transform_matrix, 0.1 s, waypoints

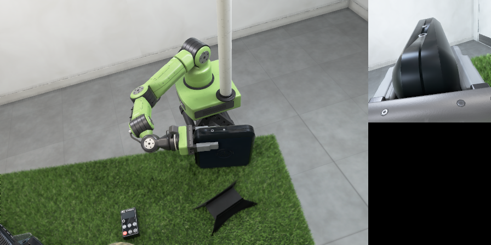R 105 461 178, -97 26 0, 26 97 -1, 59. Camera 293 1078 1030, -10 -64 -76, -95 28 -12
matrix: 0.002 0.261 -0.965 0.105 0.011 0.965 0.261 0.461 1.000 -0.011 -0.001 0.178; gripper: 0.059

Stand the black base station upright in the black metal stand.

matrix: 0.001 0.259 -0.966 0.106 0.007 0.966 0.259 0.463 1.000 -0.007 -0.001 0.206; gripper: 0.038
